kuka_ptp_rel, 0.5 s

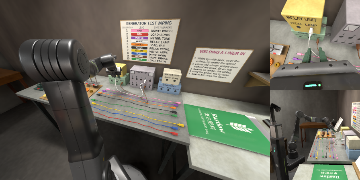R joints 34 25 75 -11 43 18, 525 -422 156, 42 -44 -79, -72 -69 0, 26. Torso joints 240. Base. Head -42 34. Camera -104 -61 500, 61 -55 -57, -67 -74 0

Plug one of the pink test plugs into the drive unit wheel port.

PTP_REL {A1 1.99, A2 0.05, A3 -0.39, A4 20.58, A5 0.31, A6 -32.87}
